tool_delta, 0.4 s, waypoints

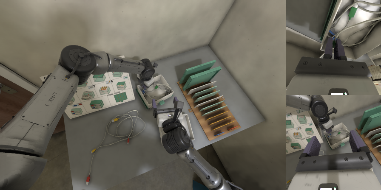R 95 535 203, -11 32 94, 99 0 12, 85. L 15 715 388, 0 100 0, 69 0 -73, 10. Base. Head 17 66. Camera 802, 0 91 41, 100 0 0

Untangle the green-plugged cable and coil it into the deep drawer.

R500500500500500500500 L485513536500499473490 B500500500
